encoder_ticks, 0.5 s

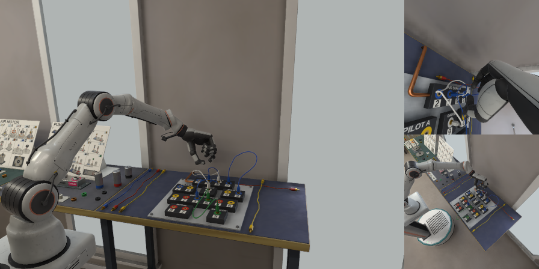R joints 14 43 70 139 -56 -127, 754 -345 971, -28 -49 -82, 85 -52 2, 11, tips 24 43 155, 25 90 157, 9 61 106, -14 57 94, -30 55 85. Torso joints 500. Base. Camera -541 -717 1477, 92 28 -26, 29 -96 -2
2211,2537,2848,3625,1412,606,11,24,43,155,25,90,157,9,61,106,-14,57,94,-30,55,85,500,0,0,2048

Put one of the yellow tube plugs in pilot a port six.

2211,2484,2812,3761,1390,618,11,24,43,155,25,90,156,8,62,106,-14,57,94,-30,56,84,500,0,0,2048
